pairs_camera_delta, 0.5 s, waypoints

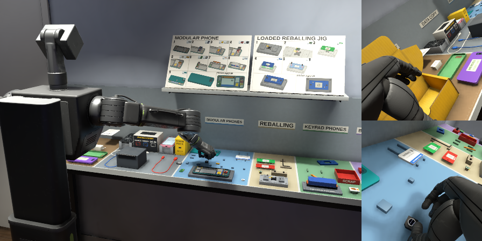R 137 196 1704, 5 80 60, 99 4 -14, 13, tips 14 21 91, 14 58 92, 5 36 62, -9 34 55, -18 33 50. L -754 53 1685, 33 89 30, -71 45 -54, 81, tips 13 10 103, 18 -89 104, 3 -89 105, -11 -90 102, -24 -88 86. Base. Camera 667, 0 -96 -26

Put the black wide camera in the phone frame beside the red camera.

R: position x=+2 y=+24 z=+17 rotation rx=+0.0 ry=+0.0 rz=-0.1 grip=-1 thumb thumb_x=+0 thumb_y=+0 thumb_z=+0 index index_x=+0 index_y=+0 index_z=-1 middle middle_x=+0 middle_y=+0 middle_z=+0 ring ring_x=+0 ring_y=+0 ring_z=+0 little little_x=-1 little_y=+0 little_z=+0 | L: position x=+0 y=+0 z=+0
